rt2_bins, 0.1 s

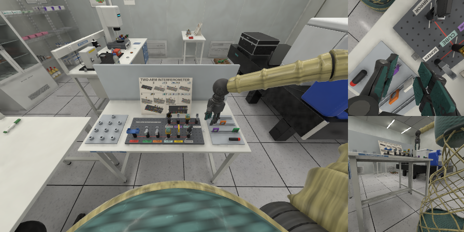R 607 -303 1018, 0 1 -100, 92 38 0, 40. Base. Camera 131 -10 1557, 70 -8 -71, -12 -99 0

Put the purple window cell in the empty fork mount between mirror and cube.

0 128 117 126 127 128 114 163 128 128 128
